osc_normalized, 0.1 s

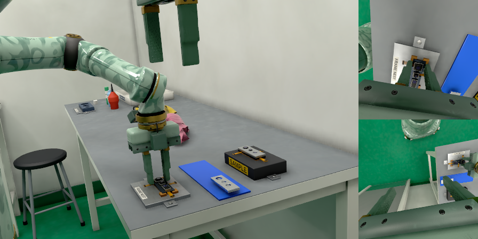R 408 -113 313, 0 0 -100, 0 100 0, 110. L 461 157 25, 0 0 -100, 100 -6 0, 28. Camera 203 -592 344, 39 89 -23, 90 -42 -10

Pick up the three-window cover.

[0.000, 0.000, 0.000, 0.000, 0.000, 0.000, -1.00, 0.001, 0.000, 0.020, 0.000, 0.000, 0.000, 0.38]
